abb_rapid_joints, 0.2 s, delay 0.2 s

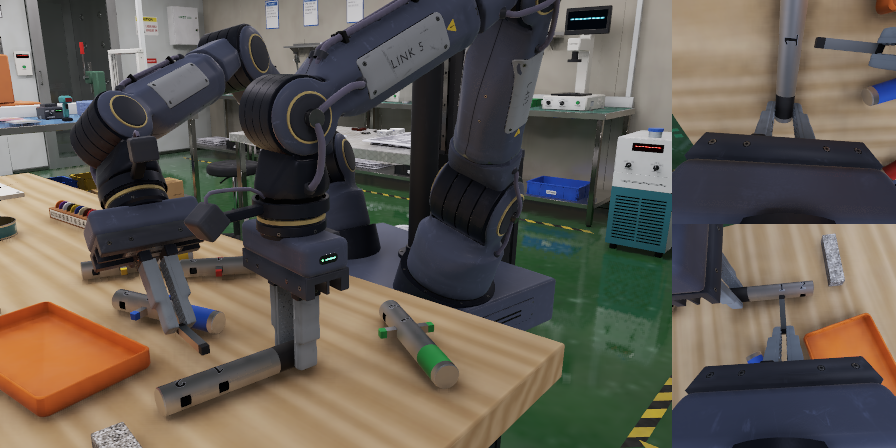R joints -36 64 -6 52 27 57 109, 546 239 892, -2 64 -77, 100 3 0, 7. L joints 14 21 7 94 -25 65 4, 462 323 867, 0 0 -100, 2 -100 0, 25. Torso joints 388. Camera 722 748 1132, -57 -78 -27, -81 59 -1
T_ROB_R: MoveAbsJ [-35.9,63.6,-6.0,52.1,27.1,56.8,108.9], vmax, fine, tool0;
T_ROB_R: g_MoveTo 6.7;
T_ROB_L: MoveAbsJ [13.6,21.0,6.5,93.9,-24.9,64.6,4.2], vmax, fine, tool0;
T_ROB_L: g_MoveTo 24.7;
Set_torso [387.8];

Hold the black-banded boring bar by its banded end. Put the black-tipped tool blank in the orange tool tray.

T_ROB_R: MoveAbsJ [-36.8,62.3,-6.6,49.3,26.5,60.3,111.3], vmax, fine, tool0;
T_ROB_R: g_MoveTo 0.0;
T_ROB_L: MoveAbsJ [13.6,21.0,6.6,93.8,-24.9,64.6,4.2], vmax, fine, tool0;
T_ROB_L: g_MoveTo 0.0;
